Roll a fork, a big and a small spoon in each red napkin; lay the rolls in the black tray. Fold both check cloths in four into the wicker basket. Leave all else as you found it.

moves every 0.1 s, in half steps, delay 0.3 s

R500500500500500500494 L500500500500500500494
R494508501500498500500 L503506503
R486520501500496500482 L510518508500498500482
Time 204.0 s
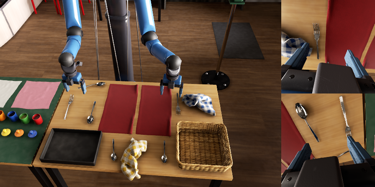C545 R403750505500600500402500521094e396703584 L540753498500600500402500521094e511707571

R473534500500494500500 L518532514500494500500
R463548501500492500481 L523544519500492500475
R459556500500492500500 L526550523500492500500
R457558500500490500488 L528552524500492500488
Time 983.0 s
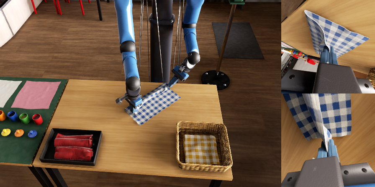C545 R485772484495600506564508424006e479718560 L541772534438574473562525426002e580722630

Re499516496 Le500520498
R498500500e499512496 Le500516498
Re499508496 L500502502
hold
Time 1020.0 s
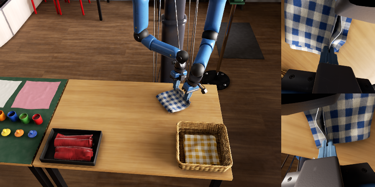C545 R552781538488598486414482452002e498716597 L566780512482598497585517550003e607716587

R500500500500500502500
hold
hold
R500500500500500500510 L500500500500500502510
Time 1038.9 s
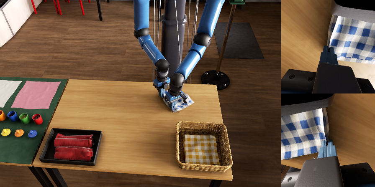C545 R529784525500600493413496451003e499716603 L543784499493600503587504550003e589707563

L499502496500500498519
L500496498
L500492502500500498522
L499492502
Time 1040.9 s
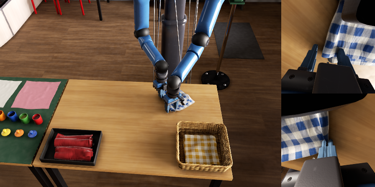C545 R529786525501600493413497451003e499716603 L542787499500600504587498550052e586704560

L505508503
L507508504500500502487
L510508508
L510508506498500500487
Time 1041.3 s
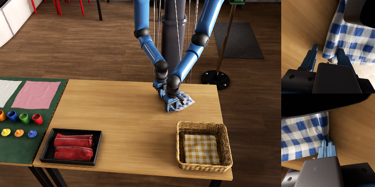C545 R528786525501600493413498451003e499716603 L542787499500600504587498550052e585704559

L508508506
L507508504500500502494
L510508506
L510508506500500502493
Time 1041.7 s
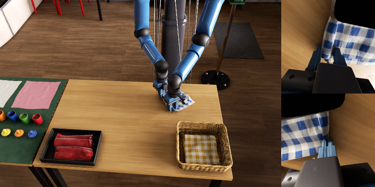C545 R529786525501600493413497451003e499716603 L544787500500600503587498550033e586705561

L510506508
L510508508500500500492
L510508506
L510508506502500500492
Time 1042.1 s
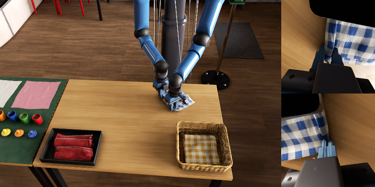C545 R528786525501600493413498451003e499716603 L545787500499600503587499550021e588706562

L512508507
L512508505502500500493
L512508505500500500493
L510508506500500500494
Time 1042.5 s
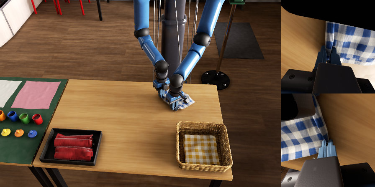C545 R528786525501600493413497451003e499716603 L547787501499600503587499549013e589707564

hold
hold
hold
hold
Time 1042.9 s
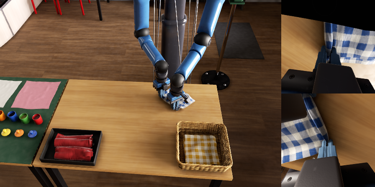C545 R529786525501600493413498451003e499716603 L548787502499600503587499549013e590708565

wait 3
R500498500500500502500 L502504501
R500494500 L502498500500500502500
R502490500 L500490498
R502488501499500502500 L498484499499498504500
R503484503 L496480499499500506500
R503484503 L496480499499500506500
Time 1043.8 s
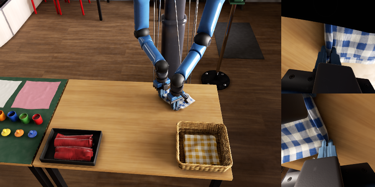C545 R529785525500600494413497451003e499716603 L548786502498600503587500549013e590708565

R503484503 L498478499499500504500
R505482503499500502500 L500478498499500504500
R505482503 L500478498
R505482503499502502500 L500478500499500502500
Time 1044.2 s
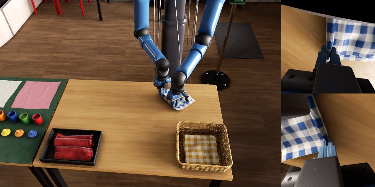C545 R529782525499600493413496451003e499716603 L547783501495600503587503549013e592709566

R505480503499502502500 L502478501497500503500
R507478504499500502500 L503478503
R507476504499500502500 L505476503499498502500
R507476504499500502500 L505478503
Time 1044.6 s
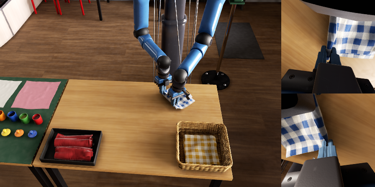C545 R530777526497600492413494452003e498715604 L547777501492600501587506549013e593710569

R507478504499500502500 L505480503499500502500
R507480504499500502500 L505482503
R505486503 L505486503
R504490501 L502490501500500502500
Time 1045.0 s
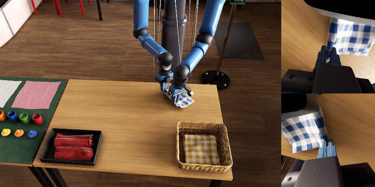C545 R532773527496599491413492452003e498715604 L548773502490600500586508550013e595711570

R502494501500500502500
L500498500500500500500
hold
hold
